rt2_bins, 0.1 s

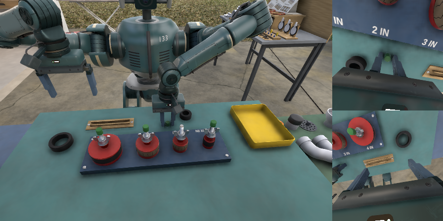R 388 -235 186, 0 0 -100, -1 -100 0, 110. L 373 53 14, 0 0 -100, -1 -100 0, 27. Base. Camera 837 -4 473, -76 8 -65, 10 99 1

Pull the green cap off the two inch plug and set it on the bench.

0 128 128 128 128 128 128 0 128 128 128 128 128 128 182 128 128 128
